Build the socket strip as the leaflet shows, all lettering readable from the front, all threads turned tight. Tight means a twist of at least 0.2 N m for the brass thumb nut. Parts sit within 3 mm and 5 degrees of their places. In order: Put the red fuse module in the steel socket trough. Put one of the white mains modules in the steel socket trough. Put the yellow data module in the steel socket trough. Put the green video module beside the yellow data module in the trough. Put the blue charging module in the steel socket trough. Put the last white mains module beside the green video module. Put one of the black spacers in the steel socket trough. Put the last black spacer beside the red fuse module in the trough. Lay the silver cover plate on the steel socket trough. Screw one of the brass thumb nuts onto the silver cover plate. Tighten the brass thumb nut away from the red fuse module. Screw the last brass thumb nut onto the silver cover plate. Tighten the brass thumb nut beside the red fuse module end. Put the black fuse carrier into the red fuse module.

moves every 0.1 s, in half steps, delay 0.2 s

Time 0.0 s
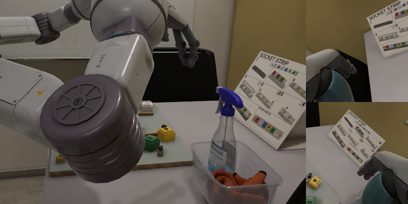C518 R509542471500600501585500552119t521486652i530630654m506630655e482545356 L500545600500600500414500448119t522514652i530370654m506370654e382543626

hold
B496500497
B485501488
B471501476
B458502464
B447503456
B440504451
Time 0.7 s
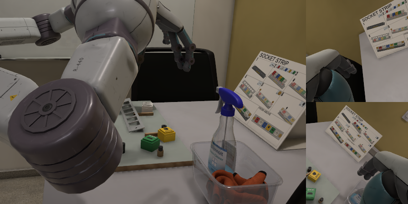C518 R504542460500600500588500548119t521486652i530630654m506630655e473545349 L500546590499600500412499452119t522514652i530370654m506370654e382543621

B438505449
B440505450
B445504454
B454503461
B466502470
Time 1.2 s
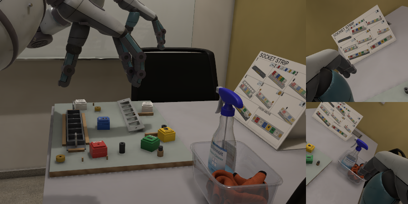C518 R471542415500600501595499532119t521486652i530630654m506630655e423545313 L491544543500600501405500469119t522514652i530370654m506370654e383543598

B479501482
hold
hold
hold
hold
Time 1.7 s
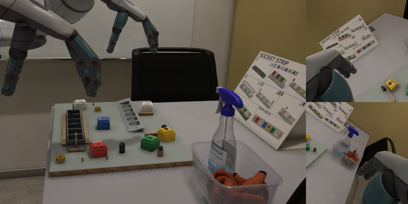C518 R455542399501600501597499524119t521486652i530630654m506630655e395545298 L486544526500600501403501476119t522514652i530370654m506370654e381543586

hold
hold
hold
hold
hold
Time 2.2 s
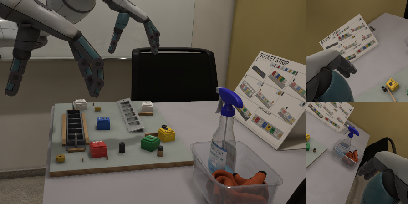C518 R456542399500600501597499524119t521486652i530630654m506630655e395545298 L486544526500600500403500476119t522514652i530370654m506370654e381543586

hold
hold
Li501500500
Li502500500m501500500
Li503500500m502500500
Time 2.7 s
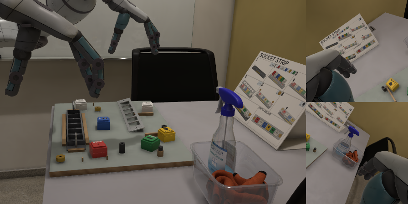C518 R456542400500600501597500524119t521486652i530630654m506630655e395545298 L486544526500600500403500476119t522514652i530370654m506370654e381543586

Lm503500500
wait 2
Li501500500
hold
L498500494500502500500t500498501i500505501m500502500
L488500476500508500500t500495501i500509501m500506500
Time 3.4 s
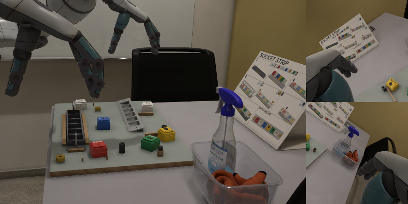C518 R456542400500600501597500524119t521486652i530630654m506630655e395545298 L486545526500600500403500476119t522514652i533371654m509370654e381543586

L480500452500518500500t500491501i500511500m500509500
L472500433500532500500t500489501i500510500m500511500
L464500421500542500500t500489501i500510500m500511500
L459502407500548500500i500510500m500511500
L457506401500550500500i500511500m500511500e513510487
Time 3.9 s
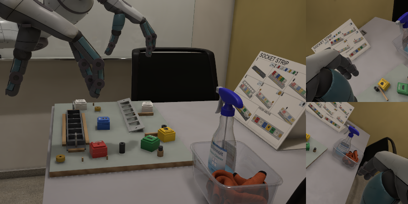C518 R456542399500600501597500524119t521486652i530630654m506630655e395545298 L481545515500600501400500494102t522504653i533384655m509381654e382545584

L457516401498550501500t500498498i500511500m500511500e511514488
L460532409498550501500t500495499i500505500m500511500
L464558421498552501500t500492499i500505500m500505500
L470580434498552501500t499490500m500505500
L478596451498552501500t499489500
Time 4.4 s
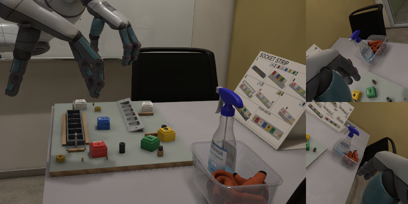C518 R456542399500600501597500524119t521486652i530630654m506630655e396545299 L470549490501600501408501538076t522495653i533399655m509398654e385552581

L485602466498550501500t500494500i500504500m500505499
L491606476498550501500t500501500i501500500m500501500
L493606482498550501500t501500500i501500500e485558494
L495596491498548501500t500495500i500502500m500502500
L497582497498542501500t501481498i499508499m500508498
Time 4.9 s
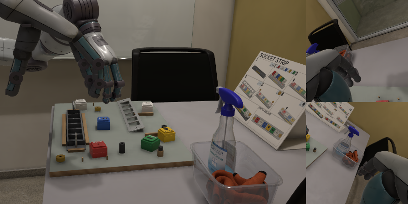C518 R456542400500600501597500524119t521486652i530630654m506630655e395545299 L465572480501600501432500573062t521485653i534403655m509403654e383566579

L499566498498532501500t500499500i499500500m500499500
L500548497500520500500t500503500i500497500m500497501
L502524499
L500506500
hold
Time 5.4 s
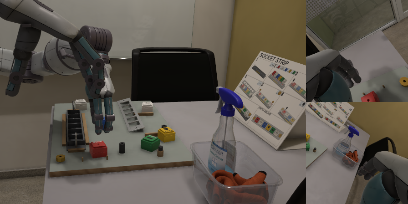C518 R456542400500600501597500524119t521486652i530630654m506630655e395545298 L465594478501600500461500592057t522480653i533403654m509402654e381577577

hold
L500512500501502502500
L500524497
L499534496
L497538497498502501500
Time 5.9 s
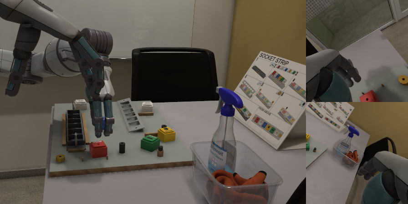C518 R456542400500600501597500524119t521486652i530630654m506630655e395545298 L465595478500600501461499592060t521482653i534402654m509402655e380578577

L499542498
L500540497e493512501
L500532497
L500524500
hold
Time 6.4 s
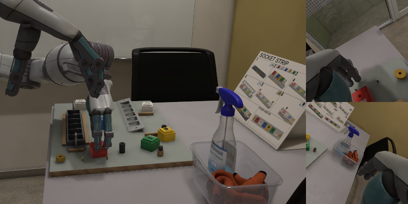C518 R456542400500600501597500524119t521486652i530630654m506630655e395545298 L464605477500600500462500593060t521482653i534402654m509402655e379582576

L500504500
hold
hold
Lt500496500i500503500m500504500
L499500498t500494500i500505500m500505500
Lm500505500
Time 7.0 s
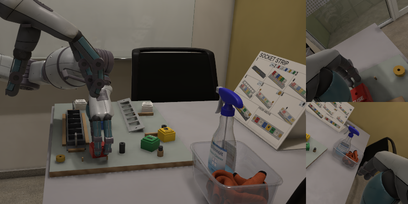C518 R456542400500600501597500524119t521486652i530630654m506630655e395545298 L464608477500600500462500593059t522481653i534403654m509403655e378583576

Lt500496500i500505500m500505500
Lt500497500i500505500m500505500
Lt500497500i500505500m500505500
Lt500496500i500505500m500505500
Lt500496500i500505500m500505500
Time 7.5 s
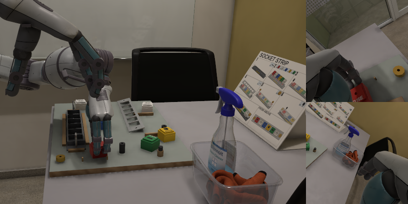C518 R456542400500600501597500524119t521486652i530630654m506630655e395545298 L464608477500600500462500593044t522475653i534411654m509411655e378583576

Lt499500500i500499500m500501500
Lt500494499i500502500m500503499
Lt501487498i499505499m500505498
Lt501483496i499508498m500507497
L498490501t501484497m500507497
L498468501t501483496i499509498m500509497
L498444504t501484497
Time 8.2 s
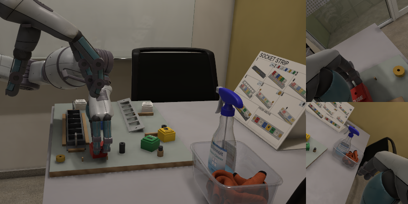C518 R456542400500600501597500524119t521486652i530630654m506630655e395545298 L464608477500600500462500593039t522473653i533413654m509413654e378583577

L494428512
L485428535501496502500
L472440564501486502500
L462460584500470500500e434476568
L457478594500452500500e413480577
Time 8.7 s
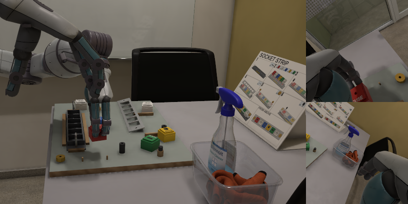C518 R456542399500600501597500524119t521486652i530630654m506630655e395545298 L462592482499600501460499592039t522473653i533413654m509414654e376575582

L454490596500442500500e404484575
L454498596500438500500e400484570
L456500595500436500500
L457500596500434500500
L455500598500434500500
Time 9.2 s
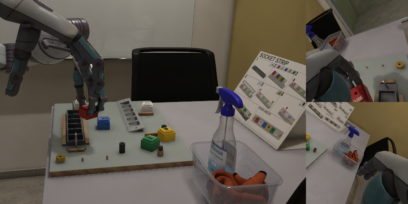C518 R456542400500600501597500524119t521486652i530630654m506630655e395545298 L452588505500600500426500567039t522473653i533413654m509414654e356571598

L455500598501436502500
L456500595501436502500
L458500595501436502500
L456504595501442502500e423468526
L457508594503454500500
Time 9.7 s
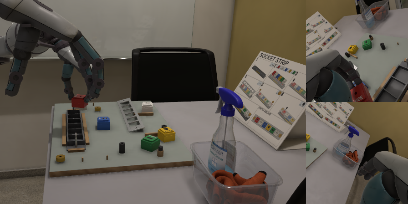C518 R456542400500600501597500524119t521486652i530630654m506630655e395545298 L440588531500600499401500513039t522473653i533413654m509414654e332566610

L465524577503470500500
L477548552
L490558526500496500500
L496554508
L500536500501500502500
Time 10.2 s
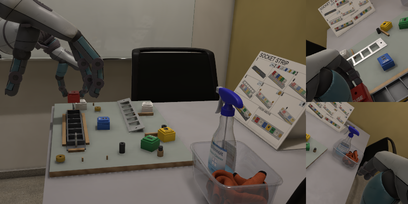C518 R456542400500600501597499524119t521486652i530630654m506630655e395545298 L430593552500600500403500477039t522473653i533413654m509414654e312560615

hold
L500502500
hold
hold
L501502502499502498500
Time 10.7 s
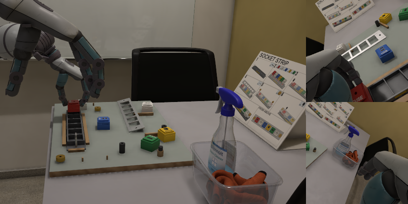C518 R456542400500600501597500524119t521486652i530630654m506630655e395545298 L430601553500600500403500477039t522473653i533414654m509414654e310562615

L500502503496502498500
L498504504496502498500
L500508503
L500512500
L500512500
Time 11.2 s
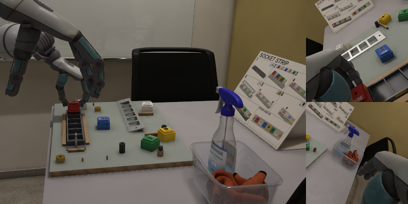C518 R456542400500600501597500524119t521486652i530630654m506630655e395545298 L430602554501600498402500478039t522473653i533414654m509414654e308561615

L500510500
L500510500
L500512500
L500514500
L500512500
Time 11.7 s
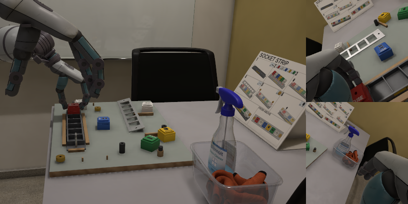C518 R456542400500600501597500524119t521486652i530630654m506630655e395545298 L430605554501600498402500478039t522473653i533414654m509414654e307562615

L500512500
L500508500
hold
L500500500
hold
hold
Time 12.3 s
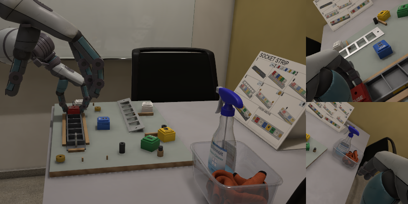C518 R456542399500600501597500524119t521486652i530630654m506630655e395545298 L430607554501600498402500478039t522473653i533414654m509414654e307562615

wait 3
L500502500t501491498i500504499m500504499
Lt500499500i500501500m500501500
Lt500501500i500499500m500499500
hold
Lt500501500i500499500m500499500
L500500500i500499500m500499500
L500498500t500505500i500495500m500494500
L500492500t500508500i500491500m500490500
L500474500i500491500
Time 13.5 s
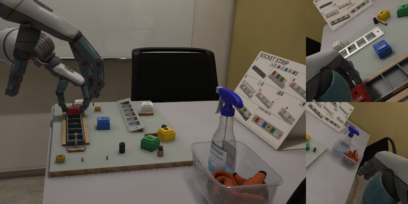C518 R456542400500600501597500524119t521486652i530630654m506630655e395545298 L430607554501600498402500478045t522476653i534410654m509411654e307562615

L501456502t500504500i500495500
L501444507t500501500i500498500
L501444514500504500500
L503458526501516502500
L505476535501532502500
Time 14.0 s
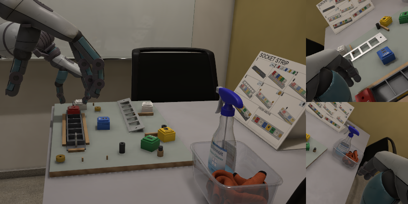C518 R456542399500600501597500524119t521486652i530630654m506630655e395545298 L430596555501600498402501479061t521483653i534402655m509402654e308559616

L504486540500548500500
L503492542500560500500
L504496540500568500500
L506500536499570498500
L505500535499570498500
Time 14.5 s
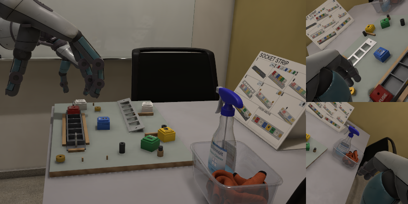C518 R456542400500600501597499524119t521486652i530630654m506630655e395545298 L431592565499600500403500525061t521483653i534402655m509402654e302554617

L502500532500568500500e529510497
L503502529500568500500
L503502526500570500500
L502504522501568502500
L502504519501562502500
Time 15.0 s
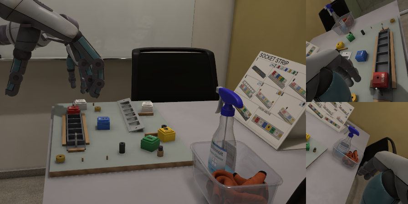C518 R456542400500600501597499524119t521486652i530630654m506630655e395545298 L431592573501600500432501574061t521483653i534402655m509402654e306557616

L504506515501546502500
L502508512501528502500
L499506506501514502500
hold
hold
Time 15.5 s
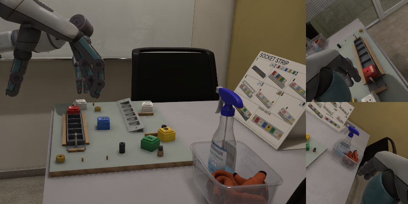C518 R456542400500600501597500524119t521486652i530630654m506630655e395545298 L432593577501600499470501595061t522483653i534402655m509402654e319563613

hold
L499512498
L497526500500498500500e491498502
L496538501
L496540501500498500500
